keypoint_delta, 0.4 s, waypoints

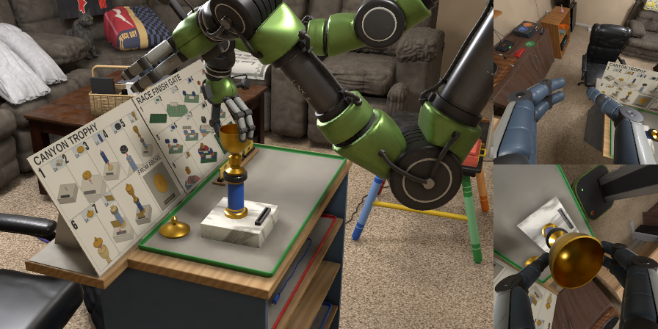R -34 566 1410, 28 90 -32, 59 -43 -68, 69, tips 0 -44 146, 12 42 147, -12 41 147. L -166 285 975, -80 57 17, 20 0 98, 32, tips 0 25 146, 12 -24 147, -12 -24 147. Base. Camera 1614, 0 41 91, 100 1 0

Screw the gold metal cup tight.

R529500513489492476393509473t500528493i500479496m500479496 L500500500499500496501500505t500500500i500499500m500500500 B500500500
